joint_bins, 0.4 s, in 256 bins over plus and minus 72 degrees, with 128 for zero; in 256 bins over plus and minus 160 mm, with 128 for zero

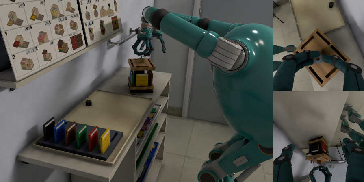R joints 101 60 -55 55 116 -96 -172, 619 -222 173, -14 55 -82, -97 -23 1, 126, tips 0 -75 146, 12 74 147, -12 74 147. L joints 134 22 -96 53 -74 107 46, 563 26 197, -6 41 -91, 98 -13 -13, 12, tips 0 18 130, 12 -4 129, -12 -19 131. Torso joints 384. Base. Camera -141 1273 611, 46 -79 -40, -86 -51 3

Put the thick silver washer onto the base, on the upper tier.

128 128 128 127 128 128 127 255 128 128 128 128 128 128 128 128 128 126 127 127 128 127 126 129 0 128 128 128 128 128 128 128 129 127 128 128 128 128
